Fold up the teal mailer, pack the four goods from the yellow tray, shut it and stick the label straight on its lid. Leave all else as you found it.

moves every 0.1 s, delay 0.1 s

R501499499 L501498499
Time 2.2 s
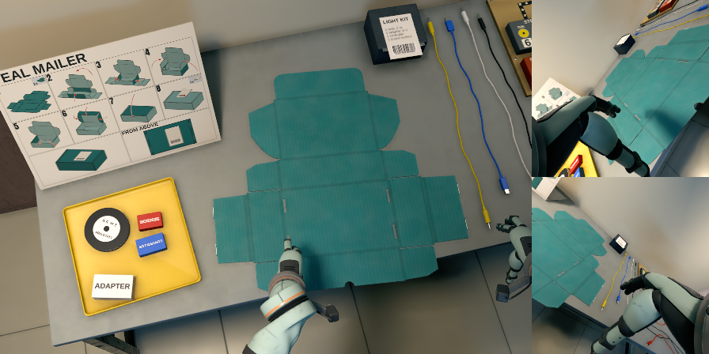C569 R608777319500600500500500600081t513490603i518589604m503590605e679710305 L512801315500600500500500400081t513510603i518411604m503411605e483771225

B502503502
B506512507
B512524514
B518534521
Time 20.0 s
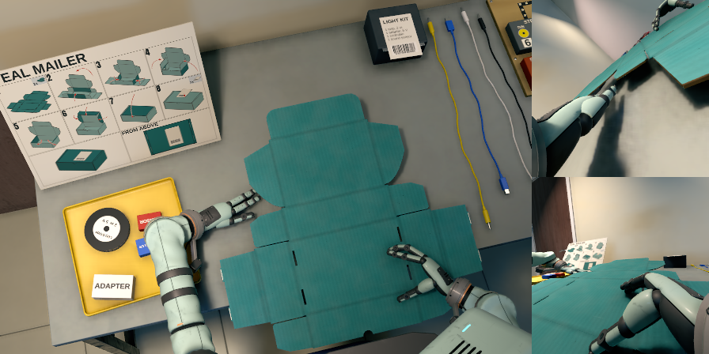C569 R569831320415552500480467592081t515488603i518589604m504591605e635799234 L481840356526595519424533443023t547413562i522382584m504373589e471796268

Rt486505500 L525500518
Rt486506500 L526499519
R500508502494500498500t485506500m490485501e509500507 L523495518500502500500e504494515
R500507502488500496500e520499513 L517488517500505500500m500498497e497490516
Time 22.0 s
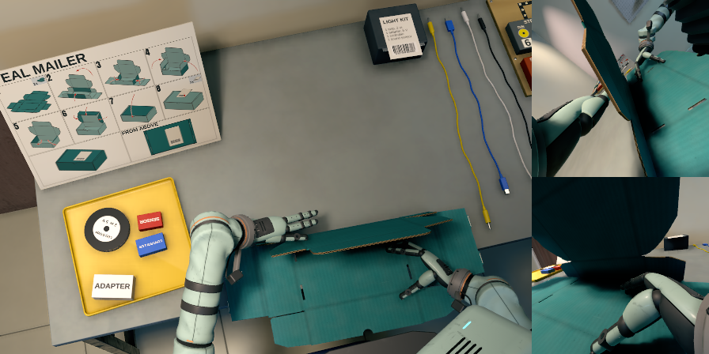C569 R569829322417554487478489597081t513489603i518589604m503591605e643799241 L506815336519598509410521461022t546412561i522382584m504374589e465798259

Rt493505500 L503529487t503502501
Rm491478501 L501526493500500502500
Rt493506500 L500525497500500502500
L501524498t501501502
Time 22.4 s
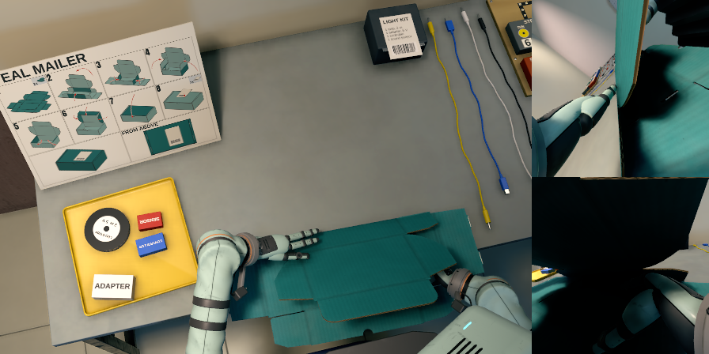C569 R569829322417554487478489597081t513489603i518589604m503591605e643799241 L507827331517598507410518461022t548412561i522382584m504374589e470801252

Rt492507501m491477501 L501519499
Rt493507501 L500512499t502503504
Rm492476501 Lt503504506
Rt494507501 Lt501504508
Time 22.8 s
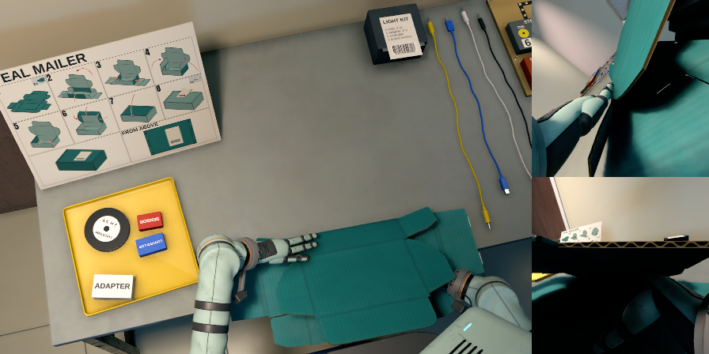C569 R569829321417554487478489597081t514490603i518589604m503592605e643799241 L508832330519598506410520461019t546409556i522381584m504374589e472802250

Lt502506509
Rt495508501m492475501 Lt502506510
Rm492475500 Lt503507511
Rt495506500 Lt502507511
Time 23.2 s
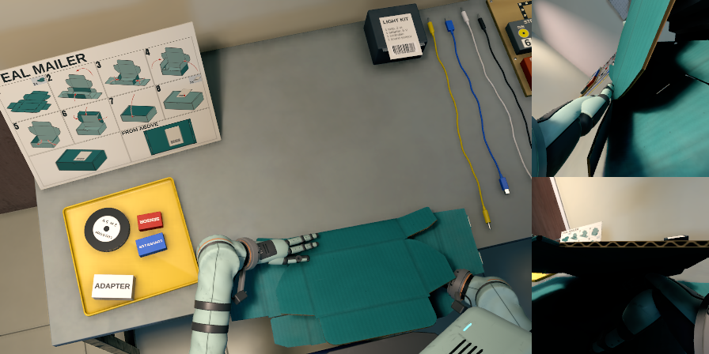C569 R569829321417555487478489597081t514491603i518589604m503592605e643799241 L508832330519598506410520461019t546410556i522381584m504374589e472802250

Rt494503499m493474500 Lt502507511i500500499
Lt502508512
hold
Rt495502500m493473500 L499507501t503508512i500500499
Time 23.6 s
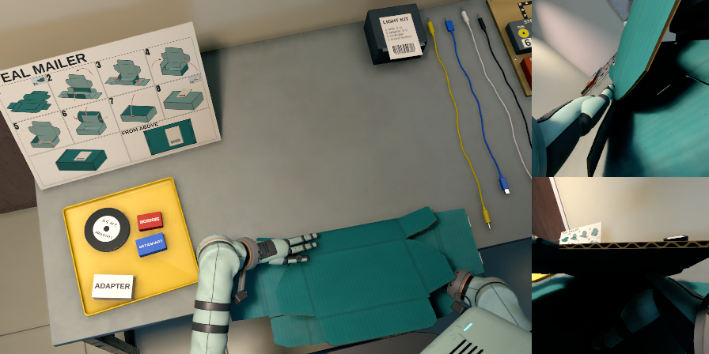C569 R569829321417554488479489597081t516492603i518589604m503592605e643799240 L508831330520598506410521461020t546410558i522383586m504374589e471802250

R500510499t494503500 L498507502t503509512i500497496
R500510501 L498507503 B498500500
R499509503m493473500 L498507505t502509512 B496500500
R499509504 L498507506t502509512 B494500500
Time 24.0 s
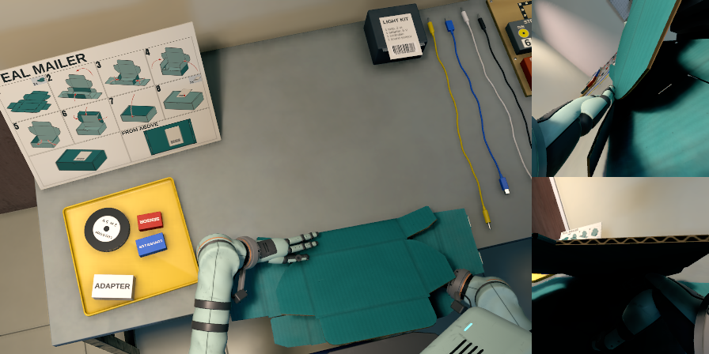C569 R569830322417554488478488597081t516492603i518589604m503590605e643799241 L508832331520598506410521461020t545411560i522383585m504374589e471802250

R499509505m493473500 L497507507t503509511i501497496 B492500500
R498509507 L497507508t503509511e505501506 B491500500
R498509508 L496507509 B490500500
R498509509 L496507511 B488500500
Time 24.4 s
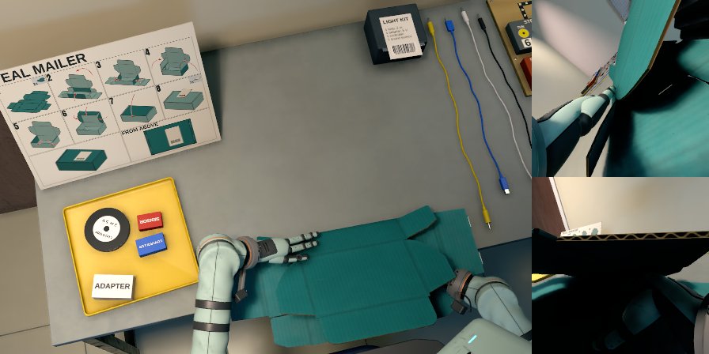C569 R569829322417554488479489597081t516492603i518589604m503590605e643800240 L508831331520598506410521461021t544412562i522382585m504373589e473802250

R497509511 L496508512t504509510 B487500500
R497509511 L495507513t504509510 B486500500
R497510512 L495507514 B486500500
R497509513m494472500 L495507514 B485500500
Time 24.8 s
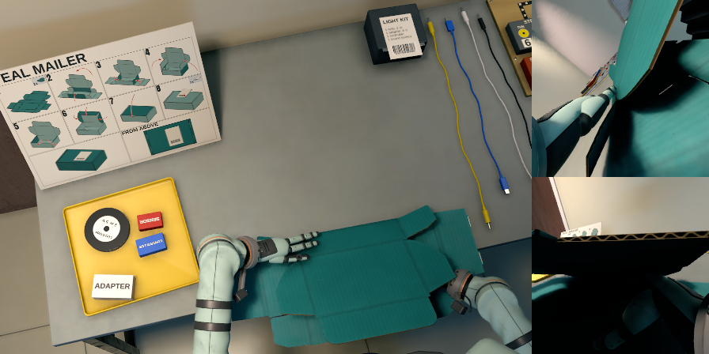C569 R569829322417554488478489597081t516493603i518589604m503590605e643802240 L508831331520598506410520460022t545412562i522382585m504373589e474800250

R497509514t493503500 L495508515t504509510 B484500500
R496509514 L495508515 B484500500
R497509514 L495507515 B484500500
R497509514 L495507515t504510510 B484500500
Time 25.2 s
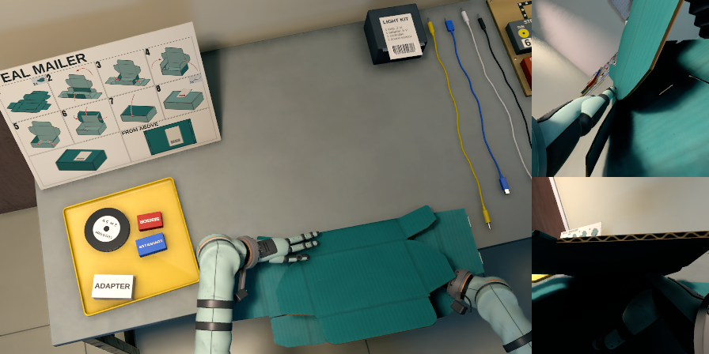C569 R569829321417554488478489597081t516493603i518589604m503590605e644803240 L508831331520598506411521460022t545412562i522382584m504373589e475798250

R497509513e492503514 L495508514t505510510 B484500500
R497509513m494472500 L495508513t504510510 B485500500
R497509512t493502500 L495508513t505510510 B486500500
R497509511 L495508512t505510510 B487500501
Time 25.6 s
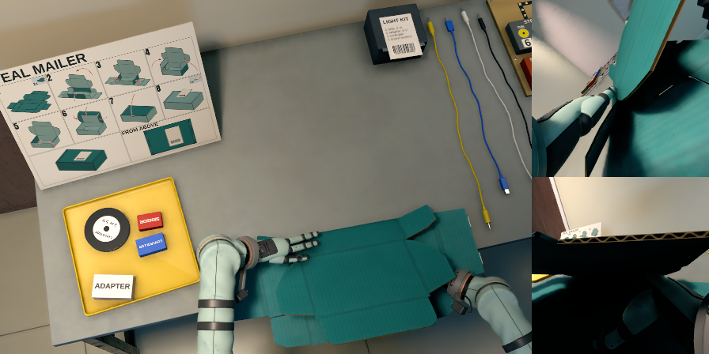C569 R569829321417554488478489597081t516493603i518589604m503590605e643804239 L508831331520598506411520460023t545413563i522382584m504373588e477795250

R497509510t492502500 L495508511 B487500501
R497510509m494472500 L495508510t503509510 B489500500
R497509507 L496508508i500498497 B490500500
R498509506 L496508507 B492500500
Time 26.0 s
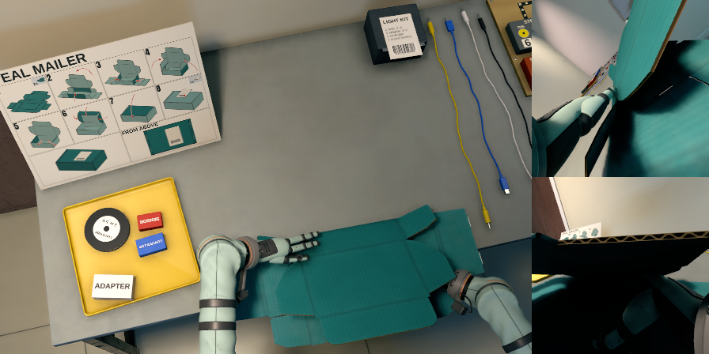C569 R569829321417554488479489597081t516494603i518589604m503590605e642805239 L508831331520598506411520460023t545413563i522382584m504373588e479792250

R498510505 L496508505t503509510m500498497 B493500500
R498510503m494472500 L497508504 B495500500
R499510501 L497509502 B497500500
Lt505510509
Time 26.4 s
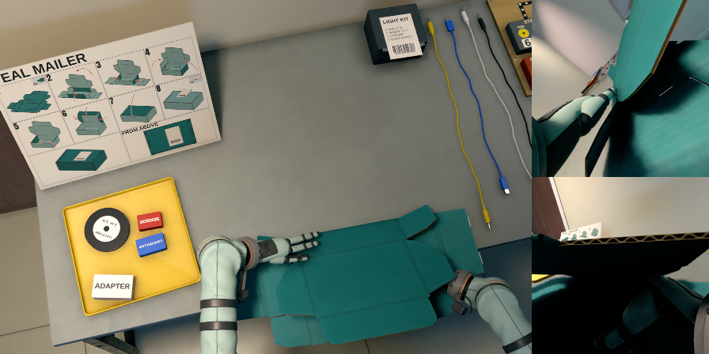C569 R569829321417554488479489597081t515494603i518589604m503589605e642805239 L508831330520598506411520460023t544413564i522382584m504373589e480790250

Lt506510508
Lt506509508
Rt492502500 Lt506510509
Lt506510509
Lt503507509
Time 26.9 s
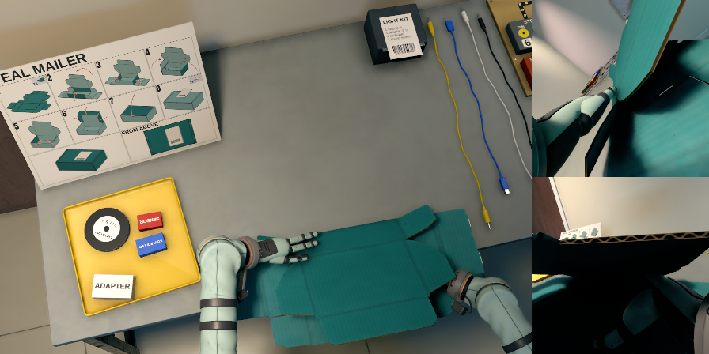C569 R569829321417554488479489597081t515494603i518589604m503589605e642805239 L508831331520598506411520460023t545413563i522382584m504373589e481790250

Rm494474500 Lt505509508
Rt491502500 Lt504508507
L498508499t503506506
Lt507508507
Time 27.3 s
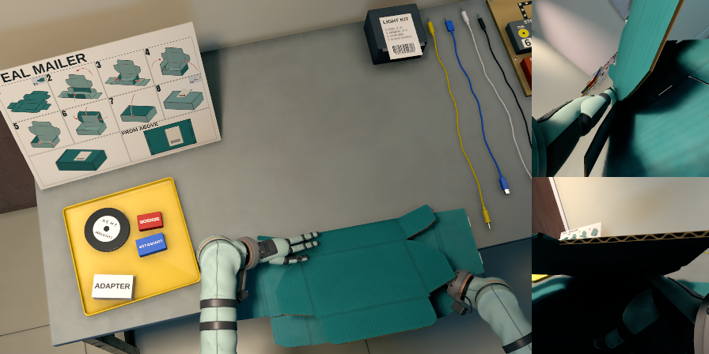C569 R569829321417554488479489597081t515494603i518589604m503589605e642805239 L508831330519598506411520460023t545413562i522382584m504373589e481790250

R499500501500500500500 L499500501500500500500t508507506
Lt502505506
Rm495482499 Lt504506506
Rm496489499 Lt498503505
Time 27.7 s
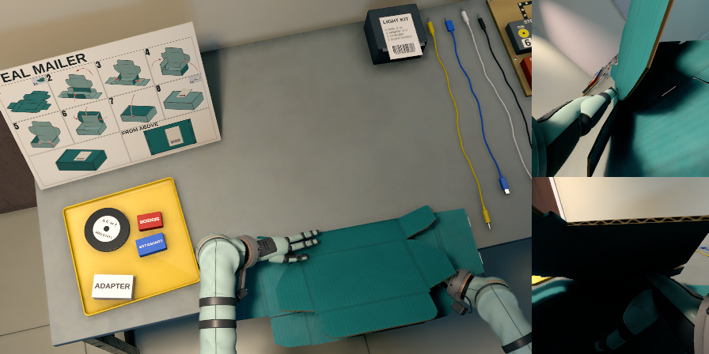C569 R568828322416553490480486597077t512493603i518589604m500577607e642805239 L508831331521598505411522459024t546414564i522381584m504373589e480790250

R501507498m496492499 L499493499501501503500t503504505
R501511498t496502499m496494499 L497479500502502505500t498501504
R501513499t496501499m496497500 L497469504t502501501
Rm495499500 L498468508502501500500t499498498
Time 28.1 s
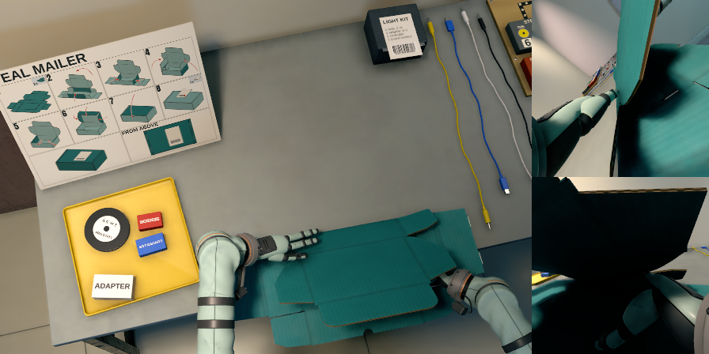C569 R568829322416553489479486597077t514494603i518589604m501578606e642805239 L507825331517598507410519461026t544416568i522381584m504373589e479789250

R500511499t494501500m495501501 L497475512501500499500t496497497
Rm495503501 L496483516500499500500t498498497i500500499
Rm495505501 L489489519499495503500t498498497
Rm494507501 L479494520498491506500t503499498
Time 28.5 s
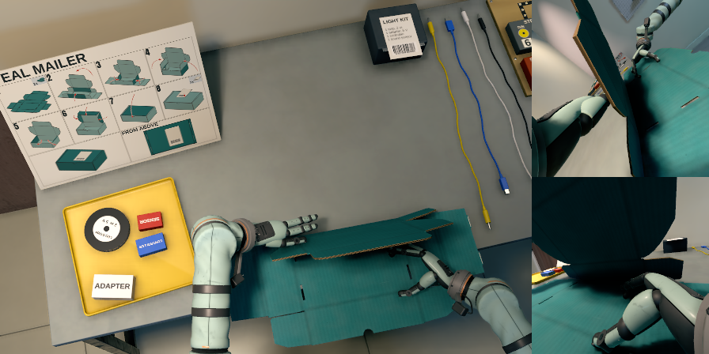C569 R569829322416553489479487597076t516495603i518589604m503579606e643805239 L506815337517598508410519460023t541413565i522382585m504373589e477785254

Rm493509500 L470498515498488508500t504499498i500500499
Rm492510500 L463500506498487509500t504500499i500496496
Rt491499499m492512499 L459502496497487510500t503500499
Rt491499499m492514499 L459504488497486510500
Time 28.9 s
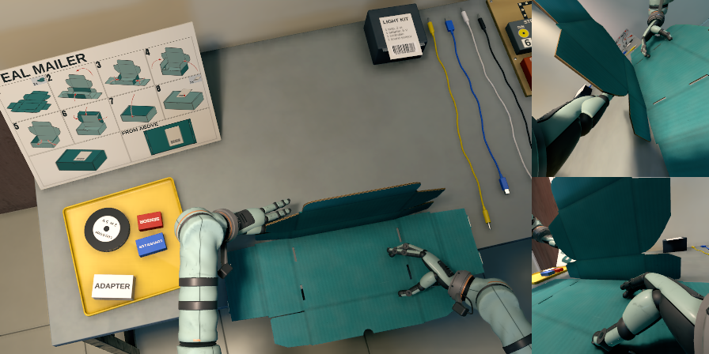C569 R569829321416553489479487597076t516496604i518589604m504580606e643805239 L491814341504600506418506444022t545412563i522383585m504373588e473780257

Rm491515498 L470503488498490507500
Rm491514498 L487501495499496503500t501500500i500500499
L498500500
Rm490508498 Lt501500500
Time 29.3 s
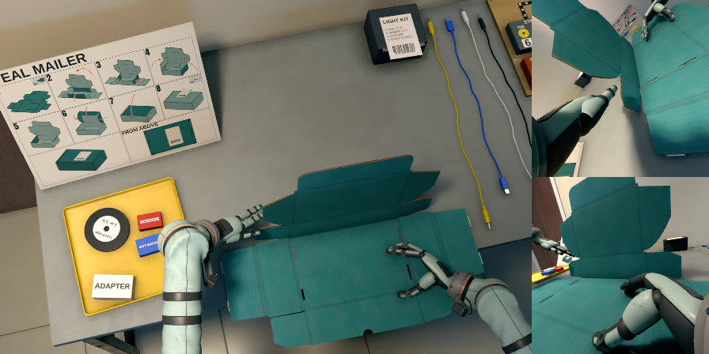C569 R569830321416553489479487597081t516496603i518589604m504591605e643805239 L480815337495600503425498434023t547413562i522381584m504373588e467781251

Rt491500500 Lt498499500i500500499
Rt490500500m490505498 Li500500499
Rm490504499 Lt499500500i501497496
Rm490503499 L501501502
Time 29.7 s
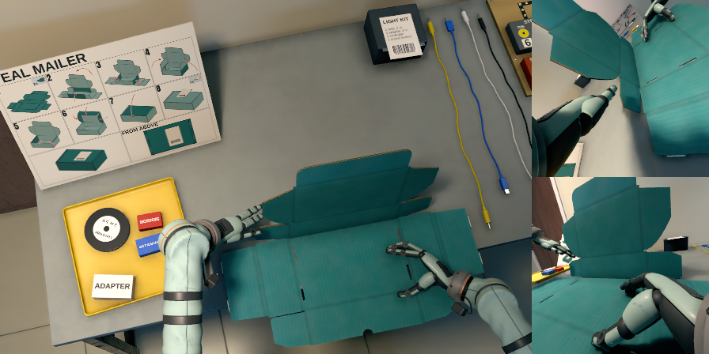C569 R569830321416553488479487597081t516496604i518589604m504593605e643805239 L481815337495600503425498434021t546412562i522384587m504373588e467781251

Rm490502499 Lt501501500
Rm490501499
Lt501500500
Rm490500499
hold
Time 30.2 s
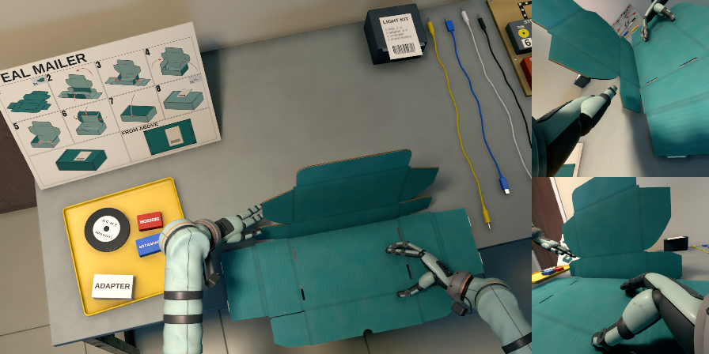C569 R569830321416553488479487597081t516495604i518589604m504593605e642805239 L481816337495600503425498434023t547413562i522382585m504373588e467781251

Rm490499500 Li500497496
Rt490501499m490498500 Lt509506502i500497497m500497497
Rm490498501 Lt523527513i498501500m500502500
Rm490497501 Lt521557527i497504503m500507503
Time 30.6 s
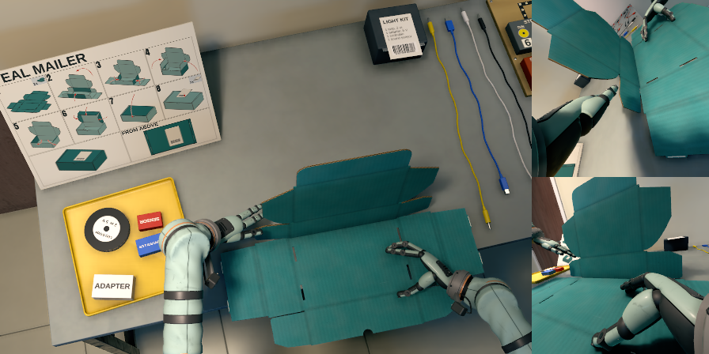C569 R568830321416553488478487597081t516495604i518589604m504593604e642805239 L481816337495600503425498434026t551415563i522381583m504372587e467781251

Lt496582533i496508506m500516504
Rm490496501 Lt457591521i497507505m500514502
Lt446570504
Rm490495501 Lt459541493
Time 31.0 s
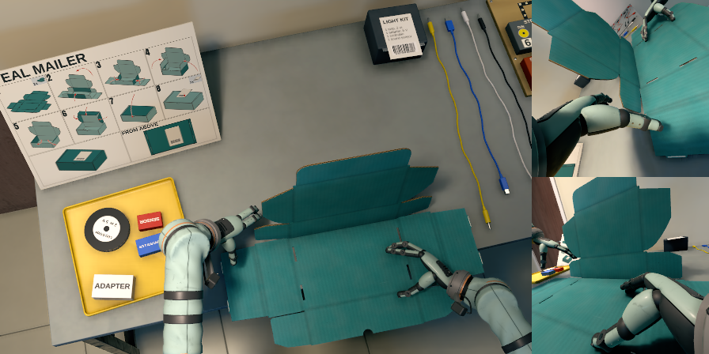C569 R568830321416553489479487597081t516495603i518589604m504592605e642805239 L481816337495600503425498434081t546502600i518389589m504388592e467781251

Lt479519490
Rm491495501 Lt491508495
Rm491494501 Lt497504497
Lt499501498
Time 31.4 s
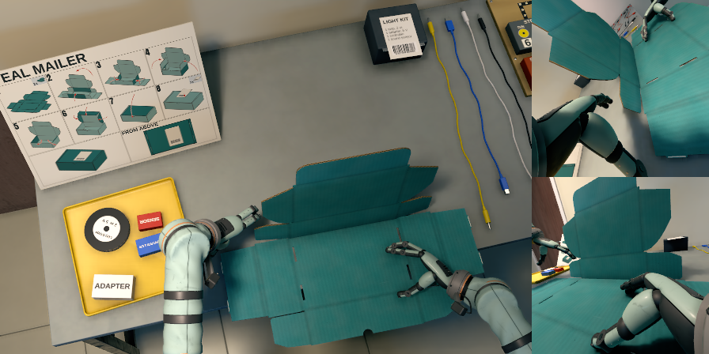C569 R568830321416553489479487597081t516494603i518589604m503592605e642805239 L481816337495600503425498434081t514531591i518390590m504389591e467781251

Rm491493501 Lt499500499
hold
Rt489502500
Rm491492501
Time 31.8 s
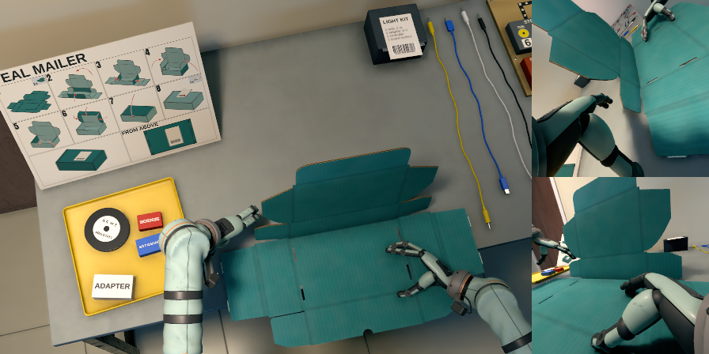C569 R568830322416553489479487597081t516494603i518589604m503592605e642805239 L481816337495600503425498434081t513531589i518390590m504389591e467781251

hold
Rt489502499
Rm491491501
hold
Rm492491501
hold
Rm492490501
hold
hold
Rm492490501
Rm492489501
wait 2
Rm493489501 L500499500
hold
Rm493488501
Rt488503500
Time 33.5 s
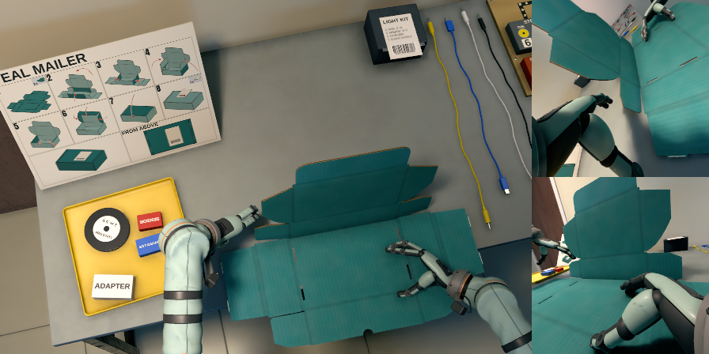C569 R568830322416553489479487597081t517493603i518589604m503591605e642805239 L481816337495600503425498434081t513531589i518390590m504389591e467781251

hold
hold
Rm493488501
hold
Rm493487501
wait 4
L503518509500502500500
L505534514500504500500
Rm493486502 L503525499501505500500
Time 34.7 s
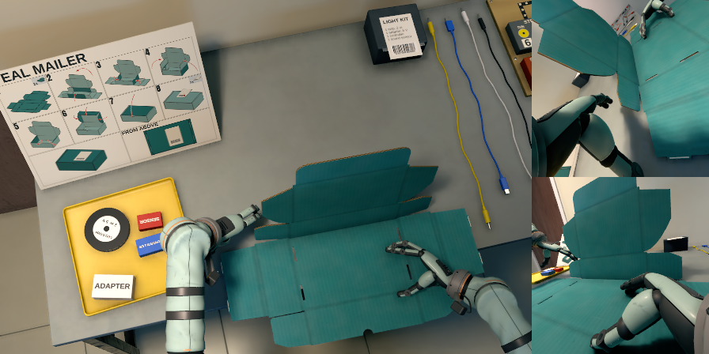C569 R568830322416553489479487597081t516493603i518589604m503591605e642805239 L481821339495600503423498436081t513531589i518390590m504389591e468781253

L500509480502506501500e498515480
L500500468502506500500
L502499466502506500500
Rm494486501 L510501469502508500500
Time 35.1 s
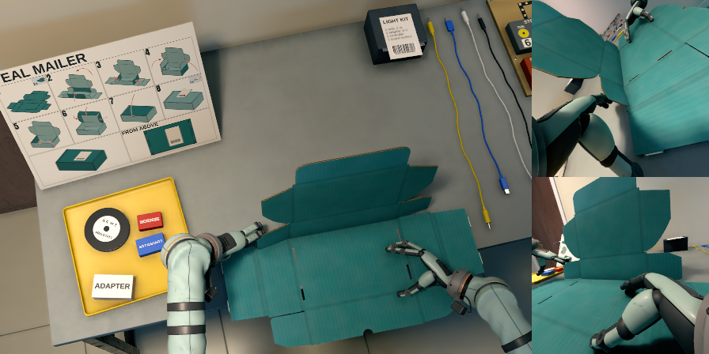C569 R568830322416553489479487597081t517493603i518589604m503590605e642805239 L482826331495600506418500443081t513531589i517390590m504389591e469786247

L519502474503510500500
L526502481503510500500
L530503489503510499500
L532502498503510499500
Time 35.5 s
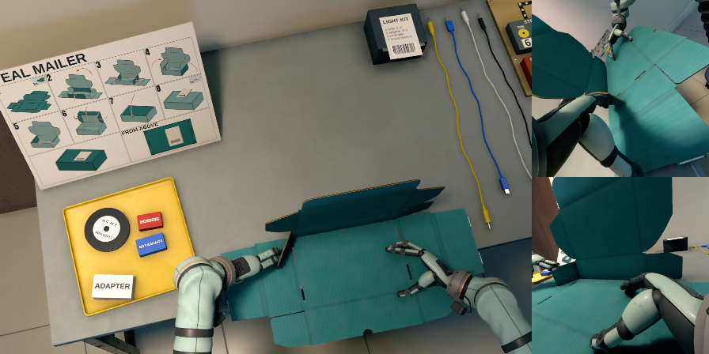C569 R568830322416553489479487597081t517493603i518589604m503590605e642805239 L491827321496599512411502455081t513531589i517390590m504389591e468792236

Rm494485501 L532501505503509500500i502500499
L530500512503508500500e517502514
Rt488503499 L527499517504507500500i500500499
L521498521504506501500
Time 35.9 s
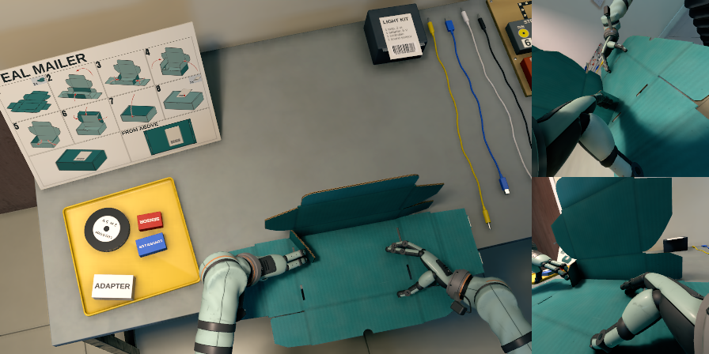C569 R568830322416553489479487597081t517493603i518589604m503590605e642805239 L504828324498598517406504467081t513531589i519390589m504390591e474794239

L516498523503505501500
Rt487503500 L511499522502504500500m499499499
L507499519502503500500
L503499511
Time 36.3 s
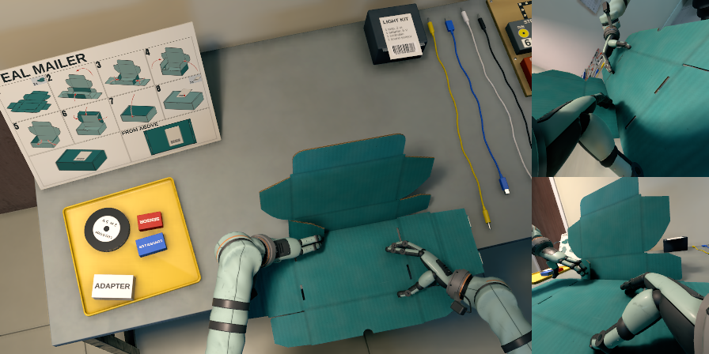C569 R568830322416553489479487597081t517493603i518589604m503590605e642805239 L510828334499598521403505474081t513531589i518390589m504390591e479791249

Rm494485501
hold
Rt487503499
hold
L501499499
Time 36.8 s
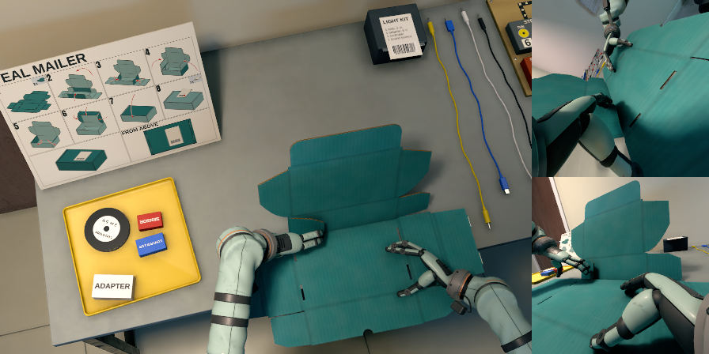C569 R568830322416553489479487597081t517493603i518589604m503590605e642805239 L511828335499597522403505475081t513531589i518390589m503389590e481789251

L506499495498501500500
L512499492496502500500
L515498495495502500500
Rm494484501 L517496500494501500500
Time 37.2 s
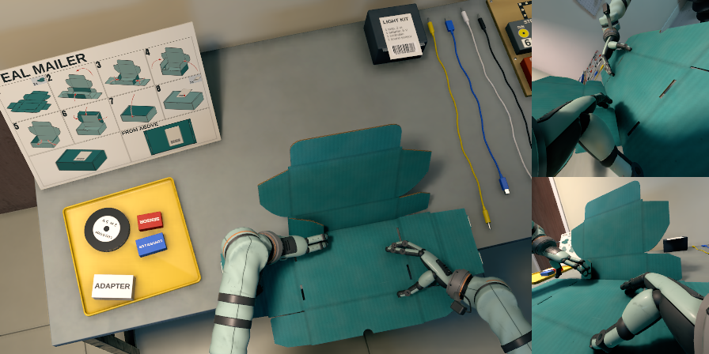C569 R568830322416553489479487597081t517493603i518589604m503590605e642805239 L514828333500598519403504477081t513531589i518390589m503389590e481790251

L518495503494501500500
L517494504495502500500
L510495503
hold
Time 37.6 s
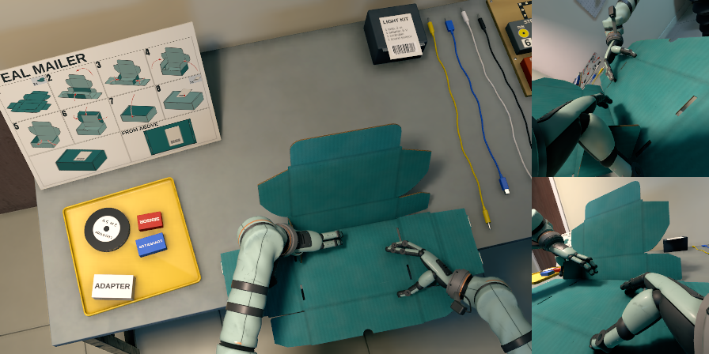C569 R568830322416553489479487597081t517493603i518589604m503590605e642805239 L521826334500599511402502478081t513531589i518390589m503389590e484787256

Rt487504500
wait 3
Rt488503499 L500498499
hold
hold
